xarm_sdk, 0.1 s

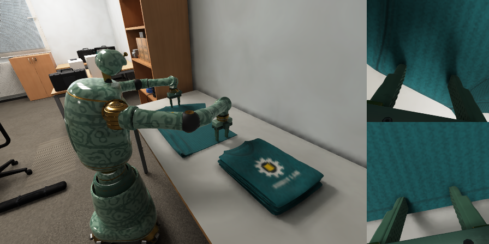R 636 -314 18, -1 0 -100, 100 0 -1, 59. L 629 301 19, 0 0 -100, -100 0 0, 59. Base. Camera 59 -1014 623, 38 79 -48, 88 -47 -9
right.set_servo_cartesian([636.0, -313.7, 17.5, -179.4, 0.1, 90.2])
right.set_gripper_position(454)
left.set_servo_cartesian([628.7, 300.7, 18.7, -179.9, 0.1, -89.9])
left.set_gripper_position(457)
base.move(0.0, 0.0, 0.0)

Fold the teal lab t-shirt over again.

right.set_servo_cartesian([635.6, -313.7, 16.8, -179.5, 0.1, 90.3])
left.set_servo_cartesian([629.3, 300.7, 18.1, -179.8, 0.1, -89.9])
base.move(0.0, 0.1, 0.0)
